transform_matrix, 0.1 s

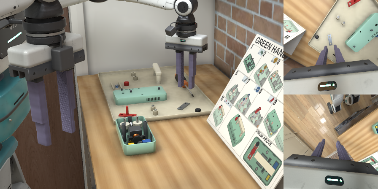R 323 -330 237, 0 0 -100, 52 85 0, 49. L 574 353 78, 0 0 -100, -88 47 0, 28. Base. Camera 529 -1031 574, -7 93 -36, 100 6 -3
right matrix: -0.853 0.523 -0.001 0.323 0.523 0.853 -0.001 -0.330 0.000 -0.002 -1.000 0.237; gripper: 0.049
left matrix: -0.469 -0.883 0.002 0.574 -0.883 0.469 0.002 0.353 -0.002 -0.001 -1.000 0.078; gripper: 0.028
base: 0.000 0.000 0.000

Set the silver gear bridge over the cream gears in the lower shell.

left matrix: -0.469 -0.883 0.002 0.573 -0.883 0.469 0.002 0.348 -0.002 -0.001 -1.000 0.068
